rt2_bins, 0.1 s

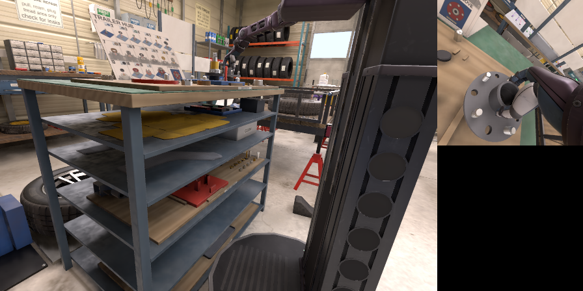R 425 -659 948, -1 0 -100, 91 -42 -1, 50, tips 13 7 105, 20 70 106, 6 69 105, -9 36 47, -18 35 42. Base. Camera 87 562 891, 28 -91 -30, -95 -31 5

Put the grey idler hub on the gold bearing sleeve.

0 127 138 139 128 127 138 145 128 128 128 128 128 128 128 128 128 128 128 128 128 128 128 128 128 128
